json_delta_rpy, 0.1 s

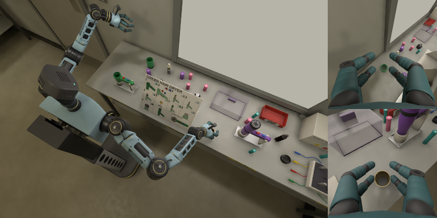R 396 -687 911, 58 -45 -68, -61 -79 0, 29, tips 19 -23 131, 19 23 131, -19 26 131, -19 -26 131. L 680 82 1230, 56 -56 -60, -71 -71 0, 30, tips 19 23 131, 19 -23 131, -19 -23 131, -19 23 131. Base. Camera -41 -573 1997, 35 21 -91, 47 -88 -2

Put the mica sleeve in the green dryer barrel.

{"right": {"position": {"x": -1.5, "y": 6.4, "z": 13.1}, "rotation": {"roll": 0.1, "pitch": 0.1, "yaw": 1.0}, "grip": 0.27}}
